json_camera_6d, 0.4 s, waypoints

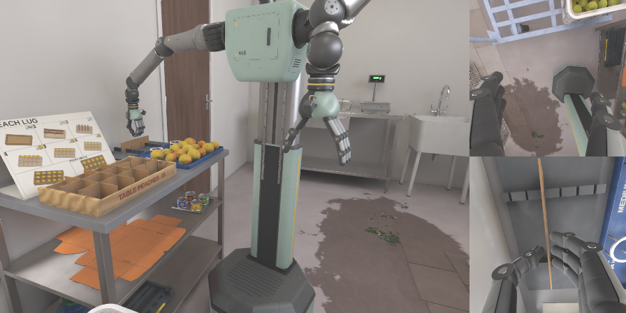R -597 -138 1623, -2 96 28, 94 11 -33, 9, tips 0 -14 145, 23 12 147, 0 12 147, -23 13 146. L 196 -12 666, -2 96 27, -81 -17 56, 126, tips 0 76 145, 23 -74 147, 0 -74 147, -23 -74 147. Base. Camera 421, 2 -96 -27
{"right": {"position": [-0.597, -0.138, 1.623], "rotation": [0.343, -0.253, 0.904, 0.939, 0.110, -0.325], "gripper": 0.009, "thumb": [0.000, -0.014, 0.145], "index": [0.023, 0.012, 0.147], "middle": [0.000, 0.012, 0.147], "ring": [-0.023, 0.013, 0.146]}, "left": {"position": [0.196, -0.012, 0.666], "rotation": [-0.581, 0.212, -0.786, -0.814, -0.172, 0.555], "gripper": 0.126, "thumb": [0.000, 0.076, 0.145], "index": [0.023, -0.074, 0.147], "middle": [0.000, -0.074, 0.147], "ring": [-0.023, -0.074, 0.147]}, "base": [0.000, 0.000, 0.000]}

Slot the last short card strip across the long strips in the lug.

{"right": {"position": [-0.601, -0.102, 1.631], "rotation": [0.342, -0.254, 0.905, 0.940, 0.110, -0.324], "gripper": 0.009, "thumb": [0.000, -0.014, 0.145], "index": [0.023, 0.013, 0.147], "middle": [0.000, 0.013, 0.147], "ring": [-0.023, 0.012, 0.146]}, "left": {"position": [0.196, -0.012, 0.666], "rotation": [-0.581, 0.211, -0.786, -0.814, -0.173, 0.555], "gripper": 0.126, "thumb": [0.000, 0.076, 0.145], "index": [0.023, -0.074, 0.147], "middle": [0.000, -0.074, 0.147], "ring": [-0.023, -0.074, 0.147]}, "base": [0.000, 0.000, 0.000]}
